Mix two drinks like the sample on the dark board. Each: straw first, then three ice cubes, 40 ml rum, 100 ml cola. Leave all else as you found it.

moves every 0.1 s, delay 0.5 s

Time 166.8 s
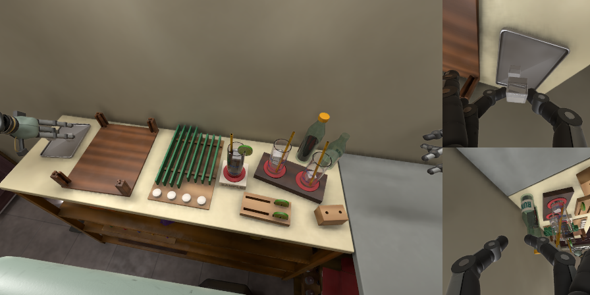C552 R653620351444571543439500421023t500479645i523602629m500520647r477601630e644546258 L336648385503586551401509491023t500522644i523414642m500481646r477421644e369564284 E508552

L559465509500510500500
L563472507500510500500
L565478505500509500500e504493507
L565482503500509500500e506495510
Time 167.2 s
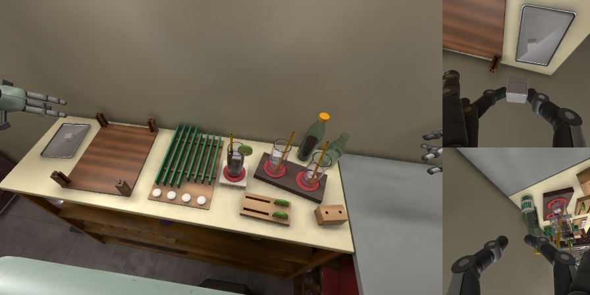C552 R653620351444571543439500421023t500479645i523602629m500520647r477601630e644546258 L349623390510586551400508505023t500522644i523414642m500481646r477421645e368556284 E508552

L567484501500509500500e507497513
L568488500500508500500
L568490498501507500500
L567491496501507500500
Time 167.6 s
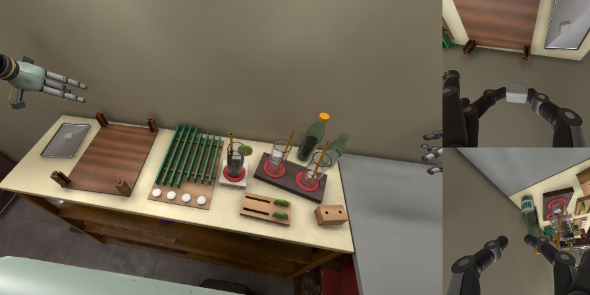C552 R653620351444571543439500421023t500479645i523602629m500520647r477601630e644546258 L375610394516586549402507519023t500522644i523414642m500481646r477421645e368553285 E508552

L568492495500508500500
L567494495500508500500
L567494494500507500500
L568495492500507500500
